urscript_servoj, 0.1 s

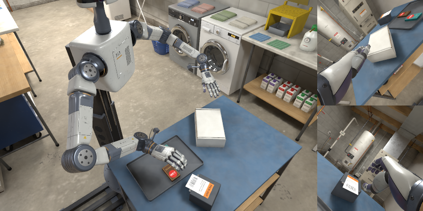R joints 38 57 -93 113 -50 -80 118, 509 -271 983, 73 -14 -67, 66 -12 74, 45, tips 15 16 124, 21 77 125, 4 77 125, -12 78 122, -28 79 109. L joints 18 63 -39 86 111 -41 -65, 499 353 924, 8 -16 -98, -62 76 -18, 30, tips 56 -104 74, 27 -143 97, 4 -154 102, -18 -145 98, -40 -123 85. Torso joints 861. Base. Camera 651 -788 1860, -30 67 -68, 93 36 -5
servoj([0.6545, 0.9974, -1.6313, 1.9772, -0.8681, -1.3942, 2.0538]) # right
rq_move(134) # right
set_thumb([0.015, 0.016, 0.124]) # right
set_index([0.021, 0.077, 0.125]) # right
set_middle([0.004, 0.077, 0.125]) # right
set_ring([-0.012, 0.078, 0.122]) # right
set_little([-0.028, 0.079, 0.109]) # right
servoj([0.3076, 1.1072, -0.6792, 1.4975, 1.9317, -0.7168, -1.1309]) # left
rq_move(176) # left
set_thumb([0.056, -0.104, 0.074]) # left
set_index([0.027, -0.143, 0.097]) # left
set_middle([0.004, -0.154, 0.102]) # left
set_ring([-0.018, -0.145, 0.098]) # left
set_little([-0.040, -0.123, 0.085]) # left
set_torso([0.861])
set_base([0.000, 0.000, 0.0000])

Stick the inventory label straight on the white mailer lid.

servoj([0.6469, 0.9855, -1.6318, 1.9553, -0.8825, -1.3948, 2.0703]) # right
rq_move(149) # right
set_thumb([0.015, 0.021, 0.124]) # right
set_index([0.021, 0.073, 0.125]) # right
set_middle([0.004, 0.072, 0.125]) # right
set_ring([-0.013, 0.073, 0.122]) # right
set_little([-0.028, 0.074, 0.109]) # right
set_index([0.027, -0.144, 0.097]) # left
set_middle([0.004, -0.153, 0.102]) # left
set_ring([-0.017, -0.145, 0.098]) # left
